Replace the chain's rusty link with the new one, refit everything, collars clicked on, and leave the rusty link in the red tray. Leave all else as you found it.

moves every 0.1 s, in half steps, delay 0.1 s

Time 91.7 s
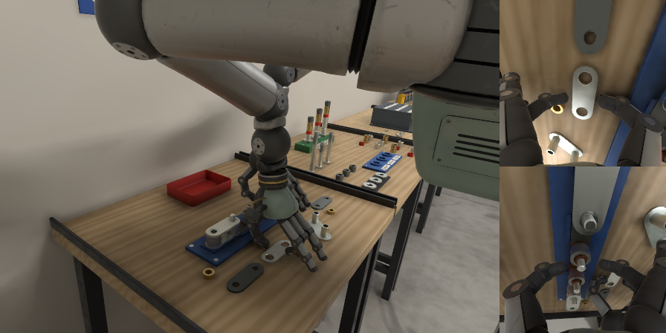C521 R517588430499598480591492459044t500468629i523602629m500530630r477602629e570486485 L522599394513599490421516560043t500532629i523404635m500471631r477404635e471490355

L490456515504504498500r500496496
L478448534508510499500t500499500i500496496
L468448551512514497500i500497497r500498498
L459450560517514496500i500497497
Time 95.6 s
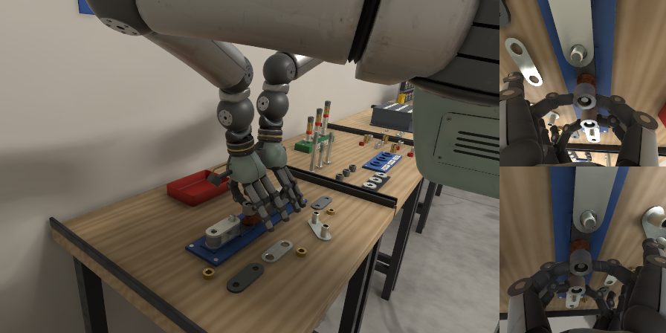C521 R517584431499598480591493459025t500475629i523588640m500518630r477589639e571483486 L507586418518598507435506576025t500525629i523411640m500482630r477412640e470483350

R524468503500502498500i500493504r500495503 L525474489i500503501r500507504e502480498
R544484507498504498500i500493504r500496502 L550492479498498498500i500501500r500507504
R565504511498504498500i500494503r500499500 L573516472496496496500i500502501r500506503
R579518514498504496500r500499501 L586534469494494495500i500505502
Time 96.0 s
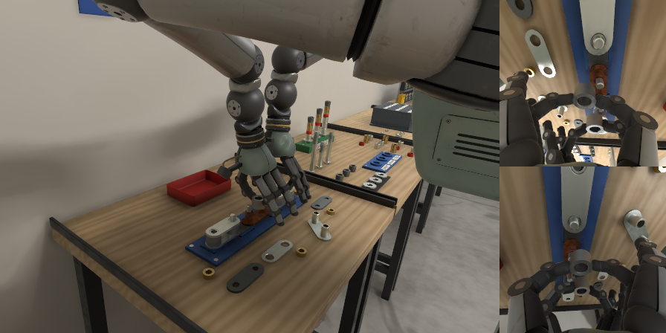C521 R525581432499598479590492458025t500475629i523580644m500518630r477585642e578482490 L516584414519598506434508575025t500525629i523415642m500482630r477420644e471482351

R585528515496504496500i500497501r500496502e553516530 L592542466494494495500
R583532513496504496500r500497501e551514528 L588542465496494496500
R581534513498504496500r500501499e552522526 L574542470496496498500i500503501r500501500
R579536512498504496500r500499500e554528524 L557542476498496498500
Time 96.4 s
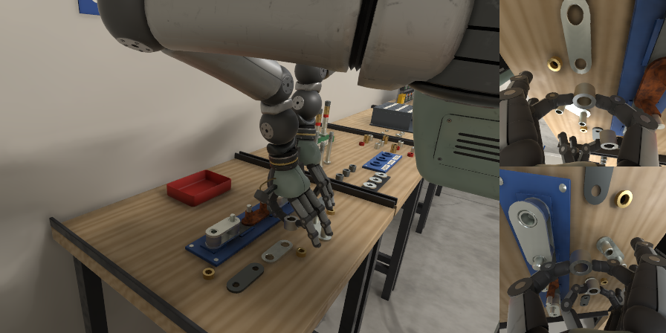C521 R543588435502597477588488455025t500475629i523577645m500518630r477583643e590485496 L535594407522598504431512572025t500525629i523421644m500482630r477422645e473491357

R563536509498504496500r500497501e540526516 L532532485
R546536505 L511518493
R522528502500500498500r500496502 L498508498
R506516499
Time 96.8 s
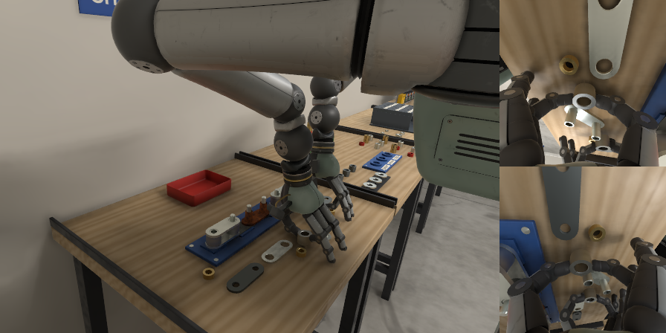C521 R553596437503597476587486454025t500475629i523577645m500518630r477579644e597491499 L539599406522597504431513571025t500524629i523422645m500482630r477422645e473495359

R500508498 L498502496
hold
hold
Lt500490496m500515493
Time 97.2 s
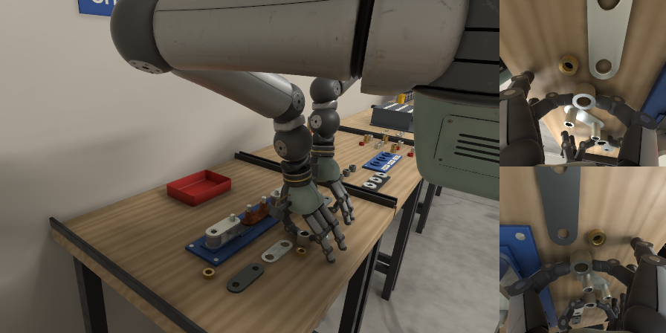C521 R553597437503597476587486454025t500476629i523577645m500519630r477578645e596491499 L539599406522597504431513571025t500524629i523422645m500482630r477422645e473495359

L498500498t500497499m500506498
Lt500501500m500501500
Lm500499500
L500500496t500501500
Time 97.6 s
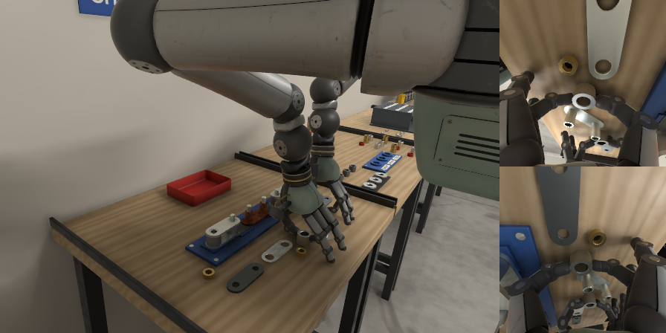C521 R553597437503597476587486454025t500476629i523577645m500519630r477578645e596491499 L539599406522597504431513571028t500525629i523422645m500480631r477422645e473495359

Lt500501500m500500499
Lt500504500i500498499m500498499r500498499
L500496498t500508501i500491496m500492499r500491495
L500484498t500507500i500487493m500490499r500486493
